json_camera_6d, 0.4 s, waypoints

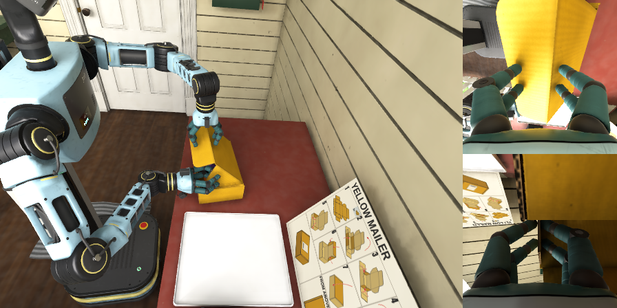R -54 84 896, 97 -6 25, -22 -68 70, 3, tips 18 -11 129, 19 8 129, -19 9 129, -19 -10 129. L -94 -52 928, -8 71 70, 98 -9 20, 55, tips 18 36 131, 19 -35 131, -19 -36 131, -19 35 131. Base. Camera 1594, 8 -72 -69
{"right": {"position": [-0.054, 0.084, 0.896], "rotation": [-0.129, 0.727, 0.675, -0.217, -0.685, 0.696], "gripper": 0.003, "thumb": [0.018, -0.011, 0.129], "index": [0.019, 0.008, 0.129], "middle": [-0.019, 0.009, 0.129], "ring": [-0.019, -0.010, 0.129]}, "left": {"position": [-0.094, -0.052, 0.928], "rotation": [-0.199, -0.696, 0.690, 0.977, -0.085, 0.195], "gripper": 0.055, "thumb": [0.018, 0.036, 0.131], "index": [0.019, -0.035, 0.131], "middle": [-0.019, -0.036, 0.131], "ring": [-0.019, 0.035, 0.131]}, "base": [0.000, 0.000, 0.000]}

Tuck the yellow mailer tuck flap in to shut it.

{"right": {"position": [-0.094, 0.113, 0.858], "rotation": [-0.153, 0.740, 0.656, -0.246, -0.671, 0.700], "gripper": 0.025, "thumb": [0.018, -0.020, 0.130], "index": [0.019, 0.021, 0.131], "middle": [-0.019, 0.020, 0.130], "ring": [-0.019, -0.019, 0.131]}, "left": {"position": [-0.094, -0.052, 0.928], "rotation": [-0.199, -0.696, 0.690, 0.977, -0.086, 0.195], "gripper": 0.056, "thumb": [0.018, 0.036, 0.131], "index": [0.019, -0.035, 0.131], "middle": [-0.019, -0.036, 0.131], "ring": [-0.019, 0.036, 0.131]}, "base": [0.000, 0.000, 0.000]}
